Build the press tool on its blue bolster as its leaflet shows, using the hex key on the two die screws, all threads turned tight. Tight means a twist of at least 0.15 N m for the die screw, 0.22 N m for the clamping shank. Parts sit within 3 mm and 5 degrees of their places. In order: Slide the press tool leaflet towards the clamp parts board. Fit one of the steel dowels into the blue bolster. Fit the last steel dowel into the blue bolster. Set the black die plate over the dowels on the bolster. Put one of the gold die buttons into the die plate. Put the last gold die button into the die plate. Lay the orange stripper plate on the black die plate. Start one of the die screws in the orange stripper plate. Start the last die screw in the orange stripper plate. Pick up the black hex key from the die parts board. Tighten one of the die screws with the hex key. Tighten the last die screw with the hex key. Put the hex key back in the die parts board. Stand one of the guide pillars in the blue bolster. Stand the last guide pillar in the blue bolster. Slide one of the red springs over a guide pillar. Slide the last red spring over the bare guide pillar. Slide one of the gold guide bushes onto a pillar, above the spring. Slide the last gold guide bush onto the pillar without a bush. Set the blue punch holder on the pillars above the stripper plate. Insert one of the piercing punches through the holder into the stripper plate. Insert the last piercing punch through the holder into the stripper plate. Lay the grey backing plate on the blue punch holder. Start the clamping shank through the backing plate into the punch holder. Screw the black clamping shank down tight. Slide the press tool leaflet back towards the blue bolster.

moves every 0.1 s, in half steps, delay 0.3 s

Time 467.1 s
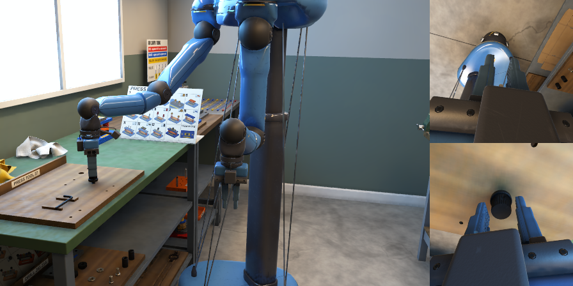C514 R392622594500600501471500596040e444555655 L512625536500600500401500511021e533588611

R500500500500500500460
hold
hold
hold
hold
hold
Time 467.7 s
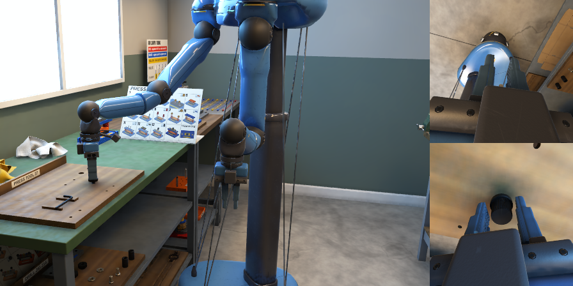C514 R392623594500600500471500596036e444555655 L512625536500600500401500511021e533588611

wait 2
R502488501
R501474503
R497450510500496500500
R493434526499492502500
R485434553496484503500
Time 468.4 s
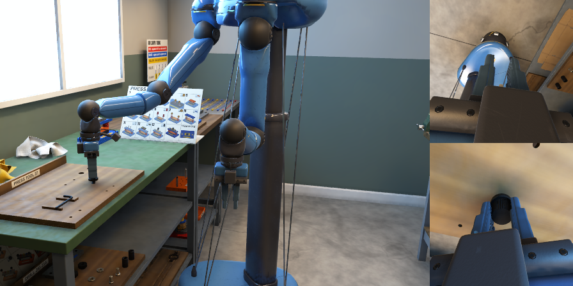C514 R392622594500600500471500596027e444555655 L512625536500600500401500511021e533588611

R481446578496474503500
R477460592497470505500
R472472596495468509500
R472480596493468512500
R472484596495468513500
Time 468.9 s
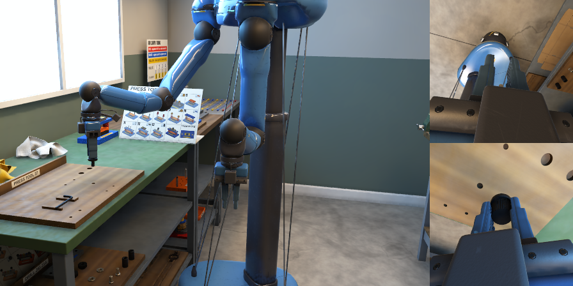C514 R389607608498600498456501590027e445563663 L512625536500600500401500511021e533588611

R472486596499466515500
R473486599501466514500
R472484601503468515500
R472484601504468514500
R472484601507468513500
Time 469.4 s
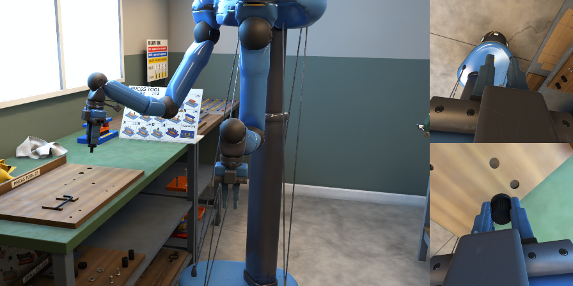C514 R381602634487599491430497572027e449574680 L512625536500600500401500511021e533588611

R472484601509468514500
R473484603511468513500
R474484601512468511500
R474486601513468509500
R473486603516468508500
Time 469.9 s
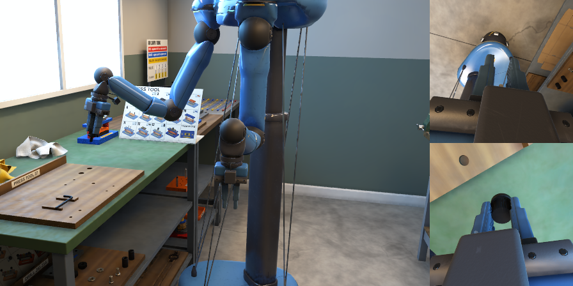C514 R374598663478597491413484547027e452579693 L512625536500600500401500511021e533588611

R473484603516468508500
R474482601517468507500
R474484601518470505500
R474484601516470504500
R476484602517468502500
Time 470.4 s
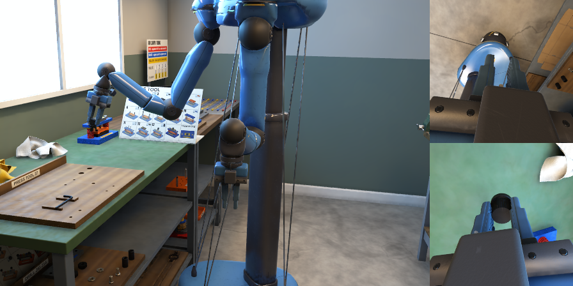C514 R366594691472596496405473516027e451580702 L512625537500600500401500511021e533588611

R476484602518468500500
R476484602517468498500
R476484602516468495500
R476484602516470495500
R478484602514470494500
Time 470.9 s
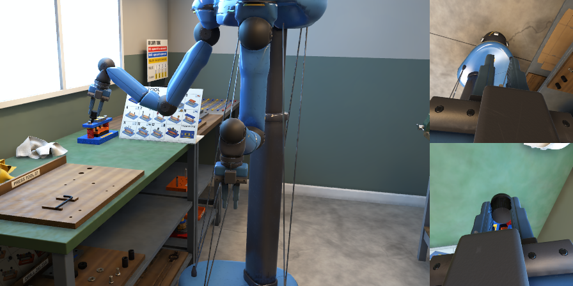C514 R359590720471596502406471482027e445577711 L512625537500600500401500511021e533588611

R479484600512468490500
R478484597509468487500
R481488592507470483500
R484492586503472481500
R486498574500474479500
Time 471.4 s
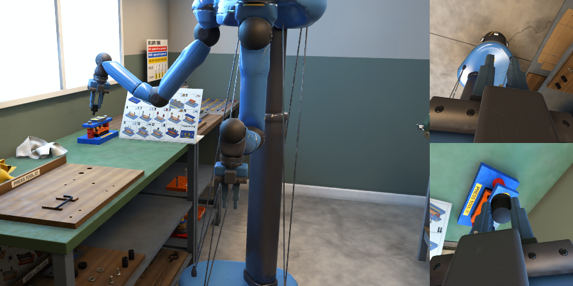C514 R353586748477597506414483452027e435569723 L512625537500600500401500511021e533588611

R489506564496478478500
R491520556496480482500
R492532550497482489500
R495532531498490495500
R498524512499496497500
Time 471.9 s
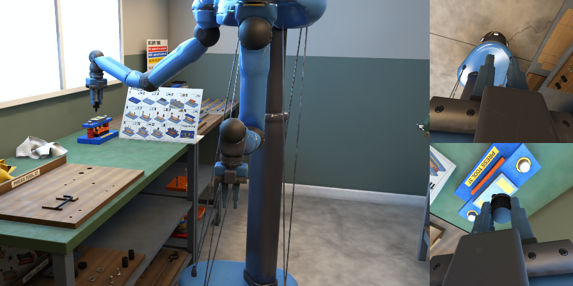C514 R349587769496600502427498432027e423553737 L512625537500600500401500511021e533588611

R500514500
hold
hold
hold
R500500500498500499500
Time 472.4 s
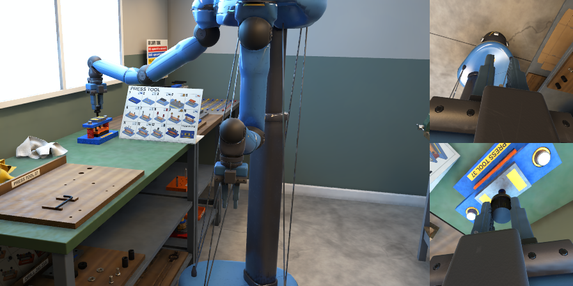C514 R348594775500600500432500427027e420546741 L512625537500600500401500511021e533588611

R500502500497500496500
R501502498
R501504498
hold
R501500498498500499500
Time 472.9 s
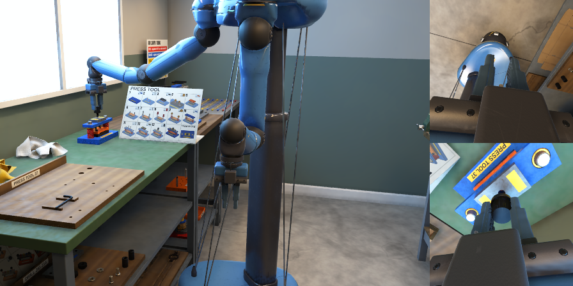C514 R348594775502600499432500427027e419545742 L512625537500600500401500511021e533588611

R500500500
R502502501
R502502501
hold
R500500500
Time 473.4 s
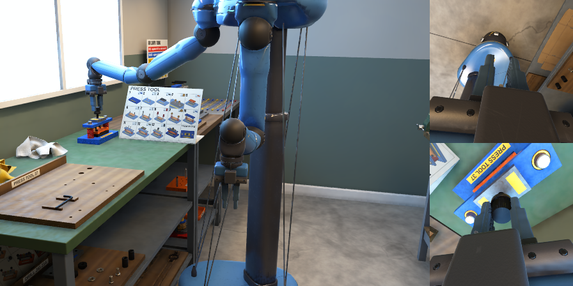C514 R348596775502600498432500427027e419544742 L512625537500600500401500511021e533588611

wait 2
R500506500
R500512500
R500516500
R499514502
R500508500
R500502500502508501500
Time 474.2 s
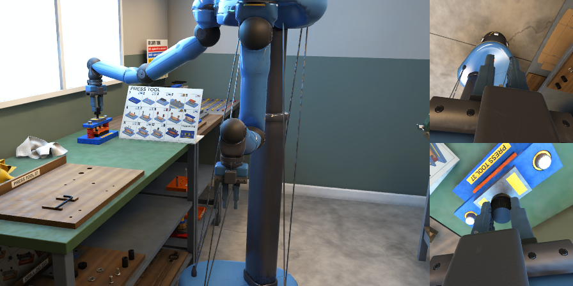C514 R348597775502600498432500427027e419544742 L512625536500600500401500511021e533588611

R500498500502546501500
R500496500500586500500
R500496500500602500500
R500496500500606500500
R500496500500608500500
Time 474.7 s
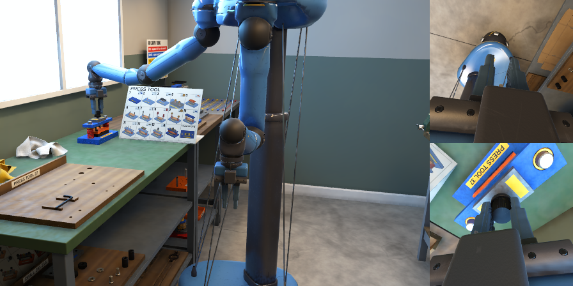C514 R348600775502600498422500438027e419545742 L512625537500600500401500511021e533588611

R500496500500606500500
R500496500500606500500
R500496500500606500500
R500496500500606500500
R502496501499608502500
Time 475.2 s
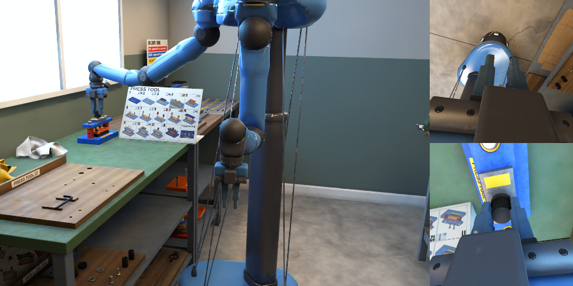C514 R348600775499600498405500532027e420547741 L512625537500600500401500511021e533588611

R502496501499608502500
R502496501500606500500
R501496498500606500500
R501496498499608502500
R501496498499606502500
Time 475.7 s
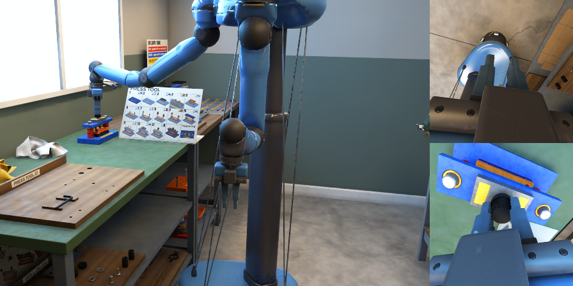C514 R348600775498600500478500597027e421549741 L512625537500600500401500511021e533588611

R501496498500606500500
R501496498500606500500
R501496498502606501500
R501496498502608501500
R501496498502608501500
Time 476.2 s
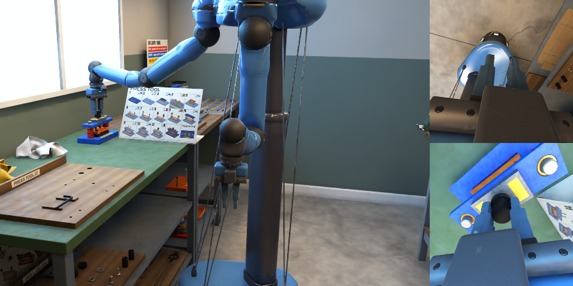C514 R348600775499600502571500570027e421548740 L512625537500600500401500511021e533588611

R501496498500606500500
R499496497500606500500
R499496497502608501500
R499496497502608501500
R499496497502606501500
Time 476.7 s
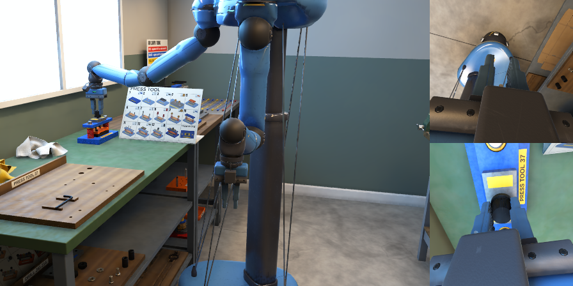C514 R348600775501600502597500477027e420547740 L512625537500600500401500511021e533588611

R499496497502606501500
R499496497502606501500
R498496499502600501500
R498496499502570501500
R498498499502536501510
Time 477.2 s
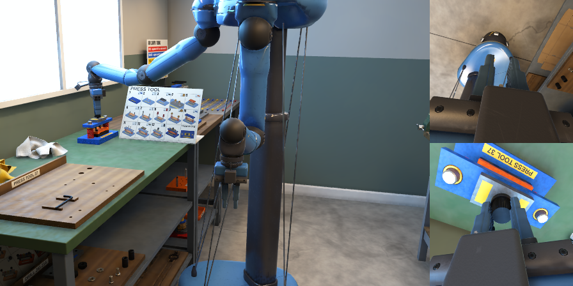C514 R348600775503600501531500405027e419545741 L512625537500600500401500511021e533588611

R498498499502514501509
hold
hold
hold
hold
